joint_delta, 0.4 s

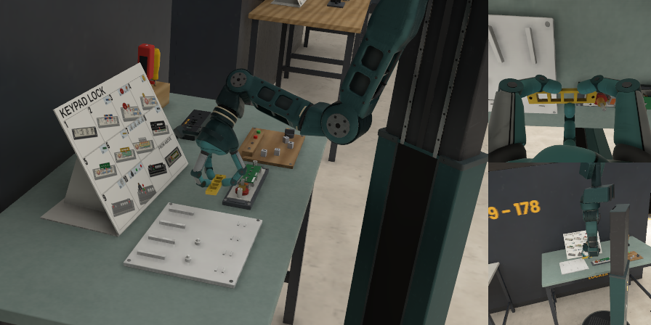R joints 72 8 93 40 -92 104, 262 -316 62, 1 0 -100, -99 -17 -1, 31, tips 0 -23 135, 19 11 135, -23 13 136. Torso joints 817. Base. Camera 1160 766 744, -62 -68 -40, -76 64 9

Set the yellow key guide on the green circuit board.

R677541471507392389486t500502498i496498497m507496497 B500500500
